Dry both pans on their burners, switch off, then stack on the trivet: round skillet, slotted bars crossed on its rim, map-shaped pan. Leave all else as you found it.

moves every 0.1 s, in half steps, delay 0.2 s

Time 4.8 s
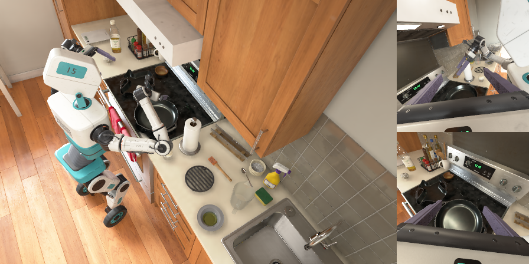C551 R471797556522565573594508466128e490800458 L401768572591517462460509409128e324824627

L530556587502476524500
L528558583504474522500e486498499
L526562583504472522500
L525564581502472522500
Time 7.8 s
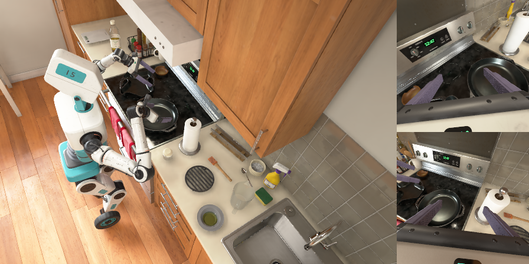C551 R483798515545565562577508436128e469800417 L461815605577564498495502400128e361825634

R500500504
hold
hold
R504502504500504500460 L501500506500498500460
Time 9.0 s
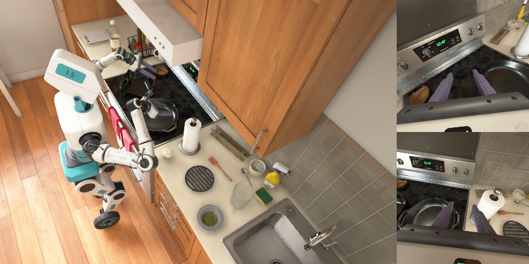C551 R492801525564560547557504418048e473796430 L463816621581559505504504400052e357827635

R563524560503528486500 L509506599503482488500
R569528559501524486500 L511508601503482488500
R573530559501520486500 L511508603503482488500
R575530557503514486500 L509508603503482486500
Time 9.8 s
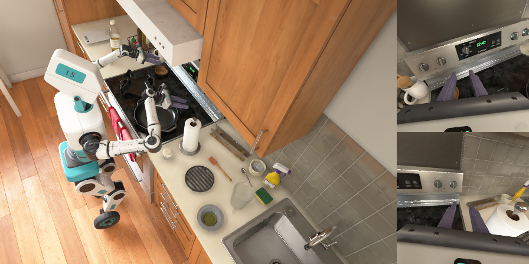C551 R521812551586545525528498404040e476799461 L467820665586543528529504404039e347831634

R581528554505486486500 L509508603503482488500
R584526552507480487500 L509506601503482486500
R582526552507476489500 L509506601503482486500
R580522550507476489500 L511508595503484488500
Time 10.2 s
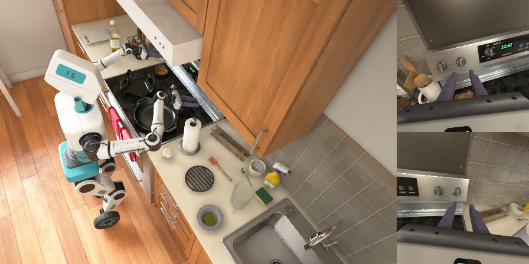C551 R539818563588535531534498406040e475803467 L469821688585534540541503409039e350833634

R574520545507476491500 L516508586503486490500
R565520540507478493500 L524508568503488492500
R557516533504484496500 L531508553503492494500
R546514526502492498500e490498539 L535510537
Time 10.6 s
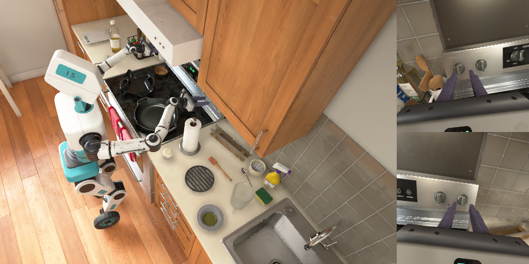C551 R555823573584527547549499413040e475810470 L472823708583527549551501414039e359834633

R538510522e486494541 L534510525
R527506515e489500535 L525504512
R515506507 L518502506
hold
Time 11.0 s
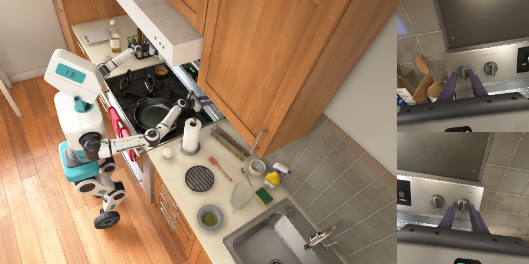C551 R564825579582525552553500415040e472810478 L478826715582525551553500415039e370830631

R502498500 L502498500
hold
R502502498500500500460 L502502500500500500461
R500500500
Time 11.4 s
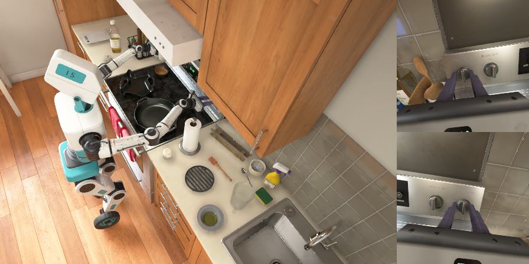C551 R566826580582525552553500415040e471811481 L480826716582525552553500415039e373828630

hold
hold
hold
L502502502
hold
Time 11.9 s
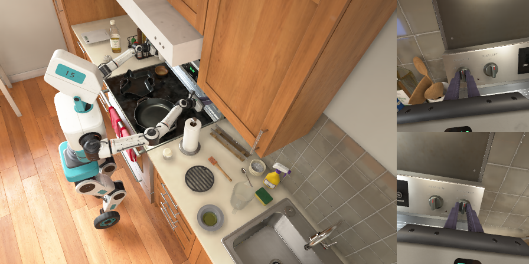C551 R566826580582525551553500415013e471811481 L480826715582525551553500415011e373829630

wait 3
R500502504483494488500 L502502504483494488500
R500502504462488476500 L502502504462488476500
R500502504441482464500 L502502504441482464500
R500502504430478455500 L502502504430478455500
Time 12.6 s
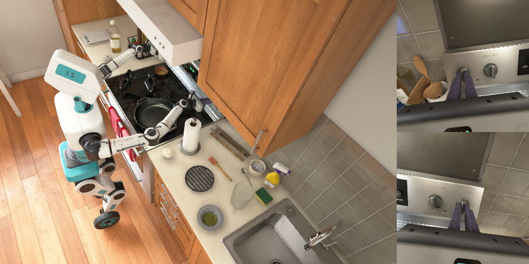C551 R566826579582525552554494416011e471810481 L480826715582525552554494416011e373829630

R500502504434480458500 L502502504432480458500
R500502504447484467500 L502502504445484467500
R500502502470490481500 L502502504468490481500
R500502502489496493500
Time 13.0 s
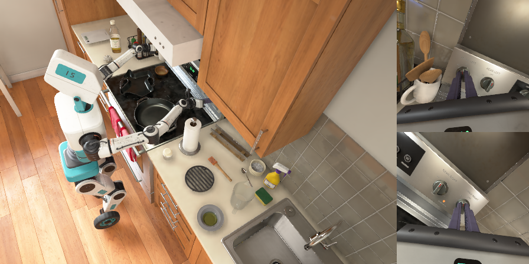C551 R566826580582525552556443439011e471806481 L480826716582525552556444439011e375830629

hold
L502500504498500500500
hold
L500502502500500500500
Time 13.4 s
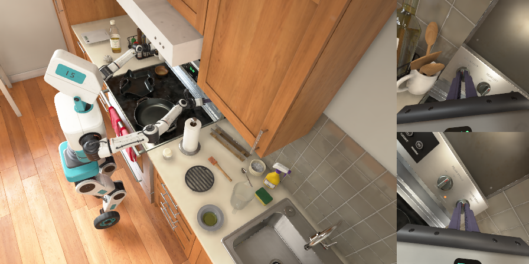C551 R566826580582525552552430451011e471804481 L480826716582525552553431450011e375831628

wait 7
R500502502500500500529 L500502502500500500529
hold
hold
hold
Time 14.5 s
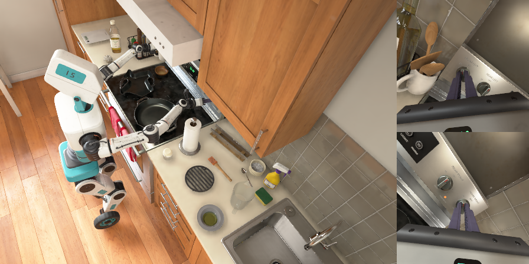C551 R566826580582525552552431451012e471804481 L480826716582525552553431450011e375831628

hold
R502498498
hold
R496498498 L496498498
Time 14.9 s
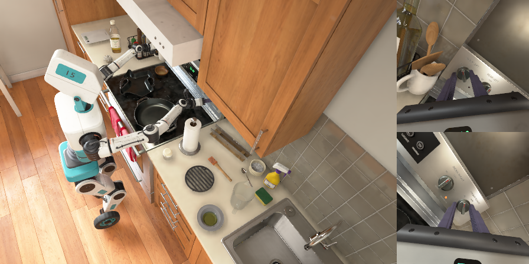C551 R566826580582525552553431451040e471805481 L479826716582525552553431450040e375831628

R489496493 L488496495
R473492483500502502500 L475492484
R456488472502502504500 L465486465502502502500
R441486460503504508500 L463486444505506509500
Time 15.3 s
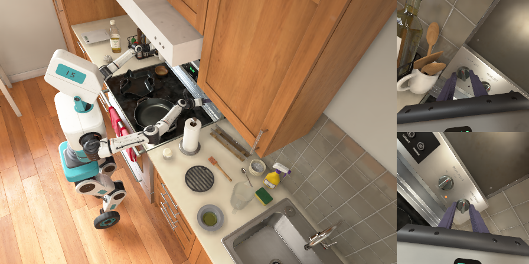C551 R564825579582525552552431451040e472804479 L478825715582525552553431450040e374832629

R430486449505506514500 L467486425507512513500
R425488445506508521500e508468434 L474490409510516517500
R423492443506510525500 L481492400514518521500
R423492443508508527500 L486494394514520523500
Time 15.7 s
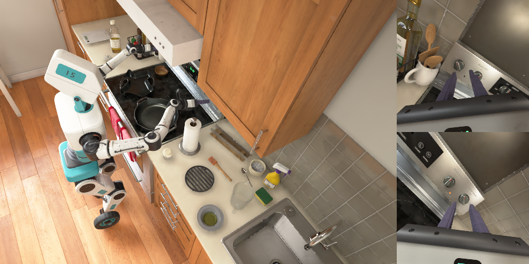C551 R550823570581530550556436447040e475800466 L470822702583528549554437444040e361837631

R423492441507508529500 L488494392514520523500
R421494438507508529500 L488494392514520523500
R421494440510506527500e493482443 L486494392514520523500
R421494440510506527500e490480439 L486494392514520525500
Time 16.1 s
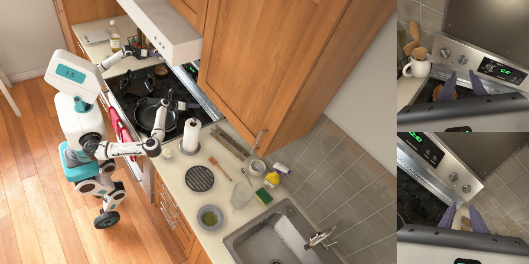C551 R534820557577543547563451440040e475795452 L467821679583537541555453431040e352837632

R421492438510504527500 L486492392514520525500
R421492438510502527500 L486492394514520523500
R421492440509502529500 L486492394514520523500
R421492440509502529500 L484494394514520525500
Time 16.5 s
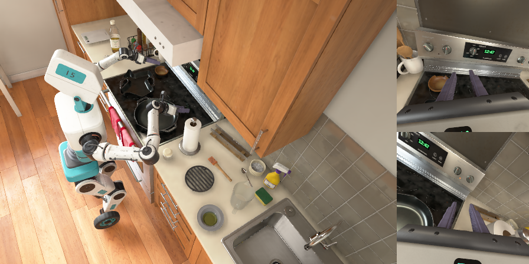C551 R516819543570553548569469434040e473792438 L464819656581547535551471419040e350834633

R421492440510500527500 L484494394516520526500
R425494443510498525500e474500435 L487492400514520521500
R432494450508498523500e473500439 L488492413512518519500
R447494463506498519500e478502456 L490496435508512517500
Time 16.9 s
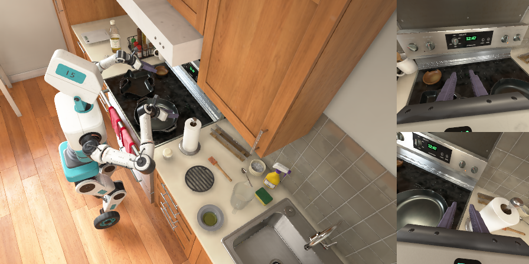C551 R499817530559561552573488432040e470792424 L460818633576558530543490410040e356830634

R466496477503498512500 L494498457505508511500
R483498488501498506500 L496500478501504506500
L499500492500502502500
hold
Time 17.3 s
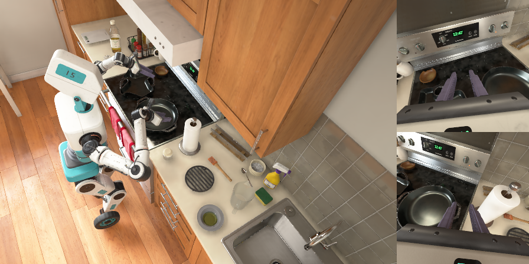C551 R490815523551565556574499433040e465792414 L458817620573563527536499407040e364826633

hold
hold
hold
hold
hold
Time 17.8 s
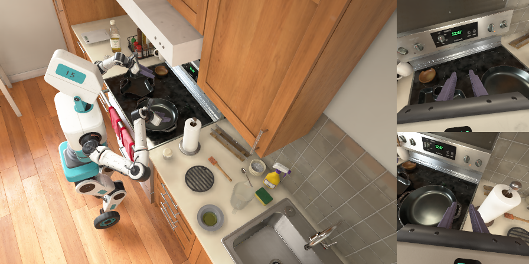C551 R489816523551565556575499433040e465793414 L458817620572564527535499406040e365825633

hold
hold
hold
hold
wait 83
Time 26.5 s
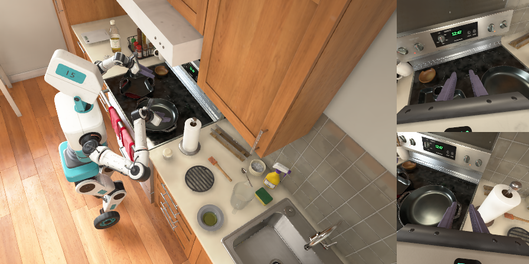C551 R489816523551565556575499433040e465793414 L458817620572564527535499406040e365825633

hold
hold
hold
hold
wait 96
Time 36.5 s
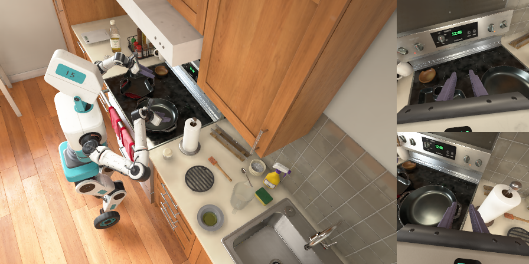C551 R489816523551565556575499433040e465793414 L458817620572564527535499406040e365825633

hold
hold
hold
hold
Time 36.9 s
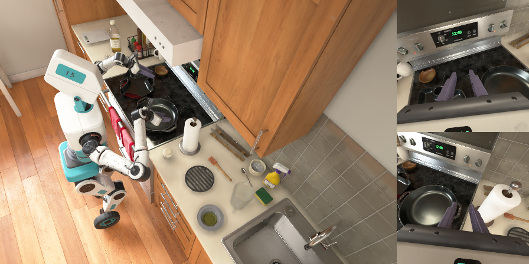C551 R489816523551565556575499433040e465793414 L458817620572564527535499406040e365825633

hold
hold
hold
hold
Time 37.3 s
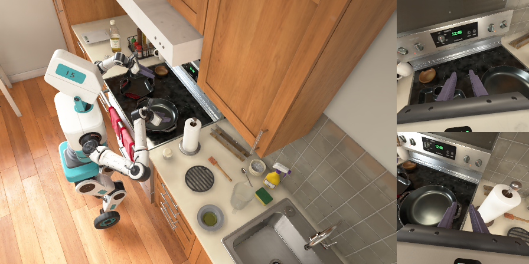C551 R489816523551565556575499433040e465793414 L458817620572564527535499406040e365825633

hold
hold
hold
hold
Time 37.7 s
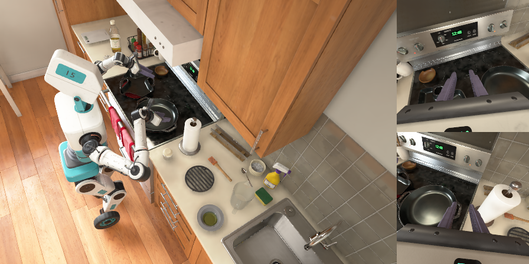C551 R489816523551565556575499433040e465793414 L458817620572564527535499406040e365825633

hold
hold
hold
hold
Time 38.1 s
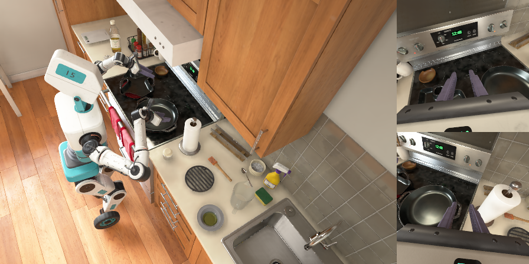C551 R489816523551565556575499433040e465793414 L458817620572564527535499406040e365825633

hold
hold
hold
hold
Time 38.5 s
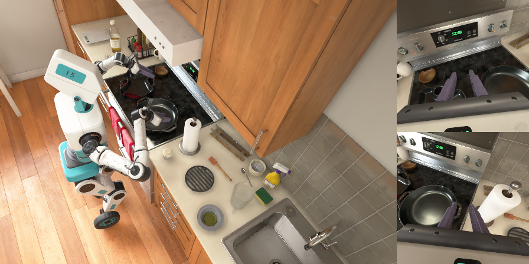C551 R489816523551565556575499433040e465793414 L458817620572564527535499406040e365825633

hold
hold
hold
hold
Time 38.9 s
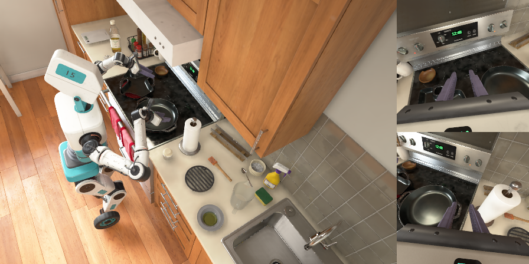C551 R489816523551565556575499433040e465793414 L458817620572564527535499406040e365825633

hold
hold
hold
hold
